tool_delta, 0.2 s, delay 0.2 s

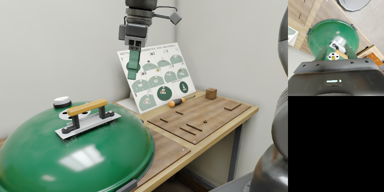R -31 138 540, -15 99 1, -6 0 -100, 60. Camera 410, -1 36 93, 100 2 0

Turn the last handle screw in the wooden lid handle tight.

done
